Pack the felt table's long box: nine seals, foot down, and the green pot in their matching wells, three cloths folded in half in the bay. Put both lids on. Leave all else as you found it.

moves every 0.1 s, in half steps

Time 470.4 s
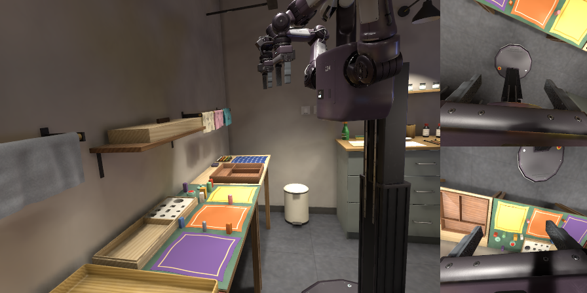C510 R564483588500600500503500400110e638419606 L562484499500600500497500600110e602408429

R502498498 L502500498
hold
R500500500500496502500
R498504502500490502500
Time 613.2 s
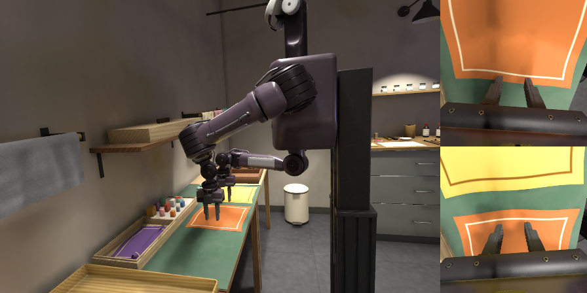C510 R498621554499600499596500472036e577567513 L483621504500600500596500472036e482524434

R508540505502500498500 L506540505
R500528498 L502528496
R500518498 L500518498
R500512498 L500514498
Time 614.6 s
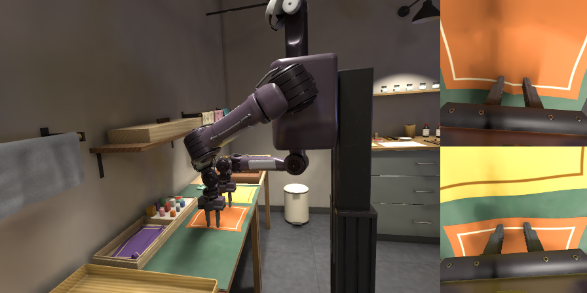C510 R498628554500600500596500472034e579568517 L483628504500600500596500472031e485528437

R502504498498500500497 L502502496500500500497
hold
R502504496500500500497 L500502498500500500497
hold
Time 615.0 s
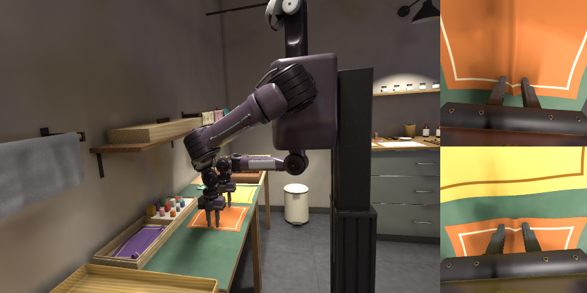C510 R498628554500600500596500472029e578568517 L483628504500600500596500472026e485528437

R502504498500500500497 L500502496500500500497
hold
R502504498500500500497 L500502496500500500497
hold
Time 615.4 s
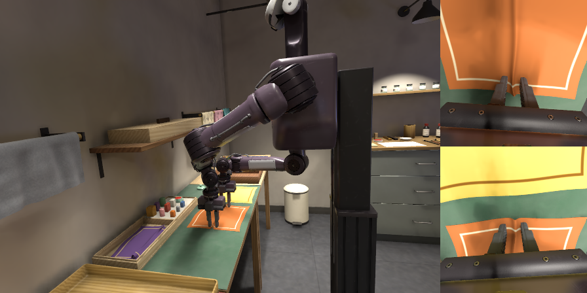C510 R498628554500600500596500472024e579568517 L483628504500600500596500472021e485528437

R502504496500500500497 L500502498500500500497
hold
R502504498498500500497 L502502496500500500497
hold
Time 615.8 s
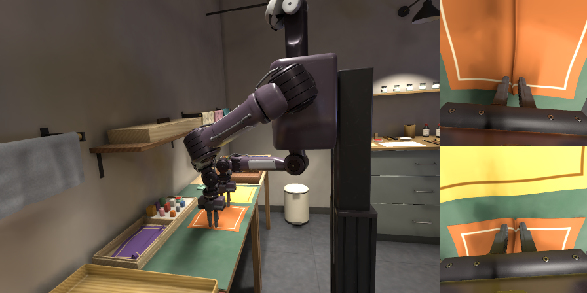C510 R498628554500600500596500473019e578568517 L483628504500600500596500472016e485528437

R502504498500500500497 L500502496500500500497
hold
R502504496500502500497 L500502496500500500497
hold
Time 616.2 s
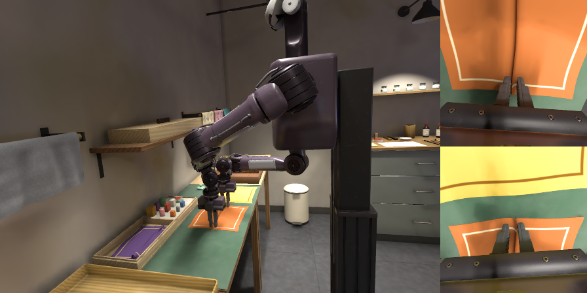C510 R498628554500600500596500472014e579568517 L483628504500600500596500472011e485528437

R502504498500500500497 L500502496500500500497
hold
R502504498500500500497 L502502496500500500497
hold
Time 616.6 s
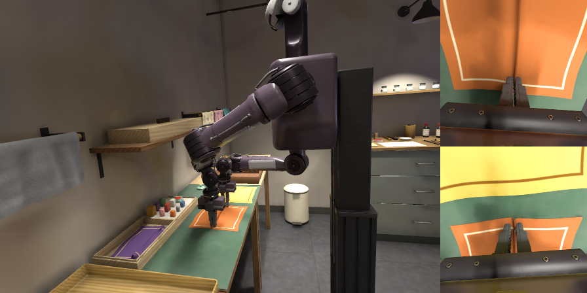C510 R498628554500600500596500472009e579568517 L483628504499600500596501472002e485528437

R502504498498500500497
hold
hold
L500502498500500498507
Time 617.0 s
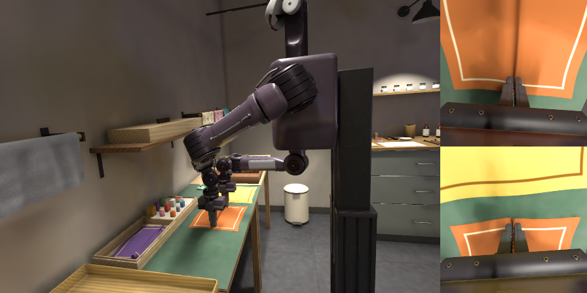C510 R498628554500600500596500472004e578568517 L483628504500600500596500472002e485528437

hold
hold
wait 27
R500498498500500500497 L502496496500500500504
R500490498 L502488496
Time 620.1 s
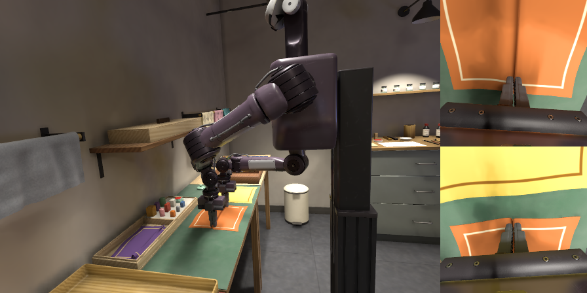C510 R498628554500600499596499472003e578568517 L483627504500600500596500472003e485528437

R500476498 L500474498
R502462496502500502504 L500462498
R502452496 L502452496
R502446498500500500500 L502446496e484472496
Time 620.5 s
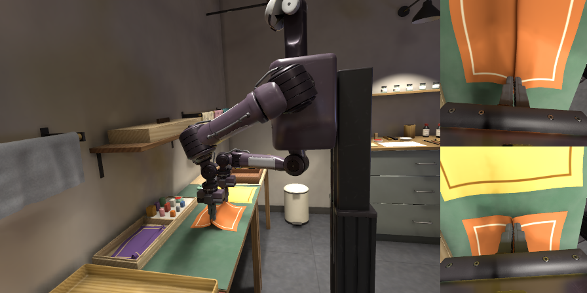C510 R498619554499600500596501472003e578567514 L483619504500600500596500472002e482525435

R500440498e482500484 L500442498e480456502
R498438496 L498440496e477444504
R497440492 L495440489500500502500e476436497
R492442483502500504500 L490442481502500504500e477434490
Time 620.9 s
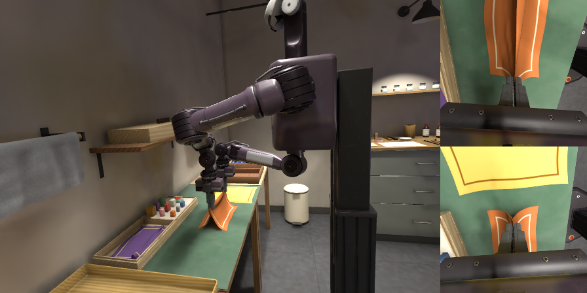C510 R497606553499600500596501472003e574567509 L482606503499600501596501472002e477513434

R481448472505500513500 L483448472503500512500e478440476
R474456463506498523500 L476456463506498523500e480442466
R470462459507498527500 L472462457507498527500e482452460
R469464454507500525500 L471464455507500525500e487464456
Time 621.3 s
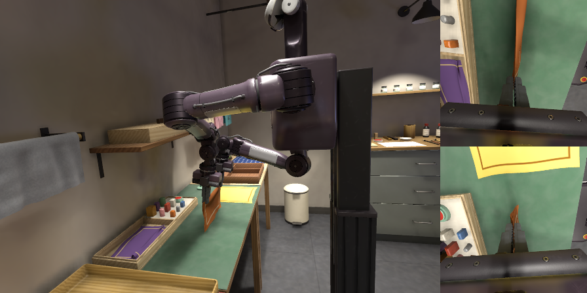C510 R491597545483598505595518473003e578567506 L477596495483598505595518473002e473501427

R467468454507500525500 L469468454506500523500
R464470456507498525500 L467470454505498525500
R465472454505498525500 L467474452505498525500
R465474452506498523500 L467476452506500523500
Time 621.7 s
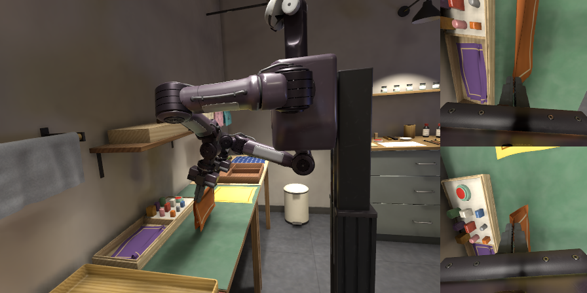C510 R483590535465593510590536475003e585567514 L469590485465593509590536475002e471495417

R465480450506500521500 L465478450506500521500
R463484450504500521500 L465484450506500519500
R463488450502498518500 L465488450504500517500
R463490448502498516500 L465492450504500517500
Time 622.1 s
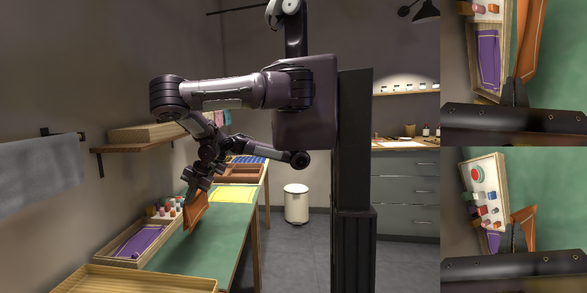C510 R475587524453587512584549477003e585566534 L461587474453587513584549477002e471492404

R463494448504500515500 L465496448504500515500
R465498450505500513500 L466498446504500515500
R465498450502500514500 L465498448504500515500
R465498448502500514500 L465498448503500512500
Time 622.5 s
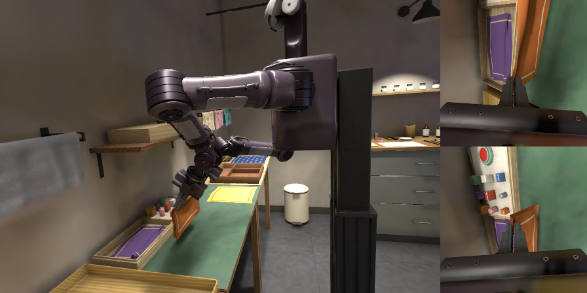C510 R467587513444581515578558478003e573559554 L453587463444582515579558478002e473492390

R465498448502500514500 L465498448503500512500
R465498450503500512500 L465498450504500515500
R467498452503498512500 L467498452504500515500
R469498454503498512500 L471498455505500513500e533504437
